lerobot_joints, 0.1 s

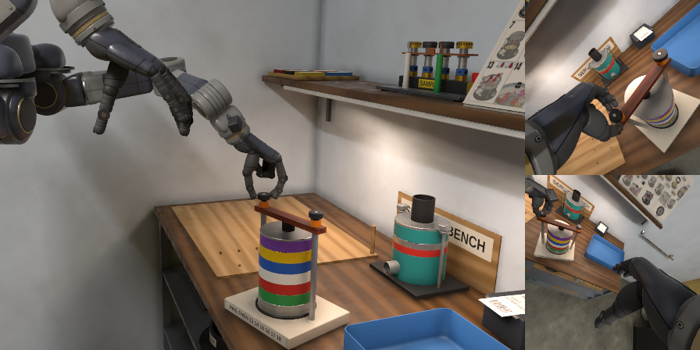R joints 103 97 -45 101 105 -95 7, 339 -431 474, 0 0 -100, 100 0 0, 96, tips 15 -12 123, 21 106 124, 4 106 125, -13 107 122, -28 104 102. L joints -4 98 -99 67 64 -77 82, 582 -82 270, 0 0 -100, -99 -11 0, 32, tips 15 -23 124, 24 -70 125, 7 -70 125, -10 -40 66, -21 -39 59. Torso joints 665. Base. Camera 379 -1206 589, 17 96 -24, 99 -17 2
{"right_j1.pos": 102.7, "right_j2.pos": 97.0, "right_j3.pos": -44.9, "right_j4.pos": 101.2, "right_j5.pos": 104.5, "right_j6.pos": -95.1, "right_j7.pos": 6.9, "right_grip.pos": 100, "right_thumb_x.pos": 15.0, "right_thumb_y.pos": -12.1, "right_thumb_z.pos": 123.1, "right_index_x.pos": 21.1, "right_index_y.pos": 105.7, "right_index_z.pos": 124.2, "right_middle_x.pos": 4.0, "right_middle_y.pos": 106.3, "right_middle_z.pos": 125.3, "right_ring_x.pos": -12.5, "right_ring_y.pos": 106.7, "right_ring_z.pos": 121.6, "right_little_x.pos": -28.1, "right_little_y.pos": 104.4, "right_little_z.pos": 102.2, "left_j1.pos": -4.0, "left_j2.pos": 97.6, "left_j3.pos": -99.0, "left_j4.pos": 66.5, "left_j5.pos": 63.6, "left_j6.pos": -77.1, "left_j7.pos": 81.6, "left_grip.pos": 34, "left_thumb_x.pos": 15.1, "left_thumb_y.pos": -22.9, "left_thumb_z.pos": 124.3, "left_index_x.pos": 24.2, "left_index_y.pos": -70.4, "left_index_z.pos": 125.3, "left_middle_x.pos": 6.7, "left_middle_y.pos": -69.9, "left_middle_z.pos": 125.4, "left_ring_x.pos": -10.0, "left_ring_y.pos": -40.1, "left_ring_z.pos": 66.0, "left_little_x.pos": -21.5, "left_little_y.pos": -39.4, "left_little_z.pos": 58.6, "t1.pos": 665.0, "forward.pos": 0.0, "left.pos": 0.0, "turn_left.pos": 0.0}

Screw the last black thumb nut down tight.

{"right_j1.pos": 102.7, "right_j2.pos": 96.9, "right_j3.pos": -45.0, "right_j4.pos": 101.3, "right_j5.pos": 104.5, "right_j6.pos": -95.0, "right_j7.pos": 7.0, "right_grip.pos": 100, "right_thumb_x.pos": 14.9, "right_thumb_y.pos": -12.0, "right_thumb_z.pos": 123.1, "right_index_x.pos": 21.1, "right_index_y.pos": 105.6, "right_index_z.pos": 124.2, "right_middle_x.pos": 3.9, "right_middle_y.pos": 106.3, "right_middle_z.pos": 125.3, "right_ring_x.pos": -12.6, "right_ring_y.pos": 106.7, "right_ring_z.pos": 121.6, "right_little_x.pos": -28.2, "right_little_y.pos": 104.3, "right_little_z.pos": 102.2, "left_j1.pos": -14.5, "left_j2.pos": 96.6, "left_j3.pos": -100.6, "left_j4.pos": 53.0, "left_j5.pos": 64.9, "left_j6.pos": -91.2, "left_j7.pos": 98.5, "left_grip.pos": 34, "left_thumb_x.pos": 14.9, "left_thumb_y.pos": -23.0, "left_thumb_z.pos": 124.3, "left_index_x.pos": 24.3, "left_index_y.pos": -70.2, "left_index_z.pos": 125.1, "left_middle_x.pos": 6.7, "left_middle_y.pos": -70.1, "left_middle_z.pos": 125.4, "left_ring_x.pos": -10.1, "left_ring_y.pos": -40.0, "left_ring_z.pos": 66.1, "left_little_x.pos": -21.3, "left_little_y.pos": -39.5, "left_little_z.pos": 58.6, "t1.pos": 665.5, "forward.pos": 0.2, "left.pos": 0.1, "turn_left.pos": 0.0}
